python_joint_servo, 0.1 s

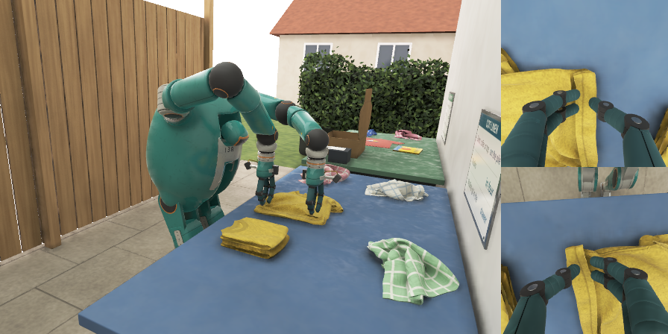R joints 110 52 -114 125 86 -54 2, 345 -127 865, 1 0 -100, 0 100 0, 14, tips 0 -15 144, 12 16 146, -12 17 146. L joints 100 -1 -85 35 -86 79 -35, 522 -123 869, 3 2 -100, -1 -100 -2, 13, tips 0 15 144, 12 -14 145, -12 -15 145. Torso joints 478. Base. Camera 794 -1176 1290, -42 87 -26, 89 45 4
right.servo_j([1.913, 0.913, -1.983, 2.177, 1.500, -0.941, 0.030])
right.gripper.move(0.014)
right.move_thumb(0.000, -0.015, 0.144)
right.move_index(0.012, 0.016, 0.146)
right.move_middle(-0.012, 0.017, 0.146)
left.servo_j([1.739, -0.018, -1.480, 0.608, -1.504, 1.381, -0.616])
left.gripper.move(0.013)
left.move_thumb(0.000, 0.015, 0.144)
left.move_index(0.012, -0.014, 0.145)
left.move_middle(-0.012, -0.015, 0.145)
torso.move(0.478)
base.move(0.000, 0.000, 0.000)

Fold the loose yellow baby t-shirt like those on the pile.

right.servo_j([1.913, 0.884, -1.970, 2.175, 1.500, -0.946, 0.060])
right.gripper.move(0.000)
right.move_thumb(0.000, -0.011, 0.142)
right.move_index(0.012, 0.012, 0.145)
right.move_middle(-0.012, 0.012, 0.145)
left.servo_j([1.731, 0.024, -1.482, 0.650, -1.505, 1.378, -0.618])
left.gripper.move(0.000)
left.move_thumb(0.000, 0.011, 0.143)
left.move_index(0.012, -0.011, 0.145)
left.move_middle(-0.012, -0.012, 0.145)
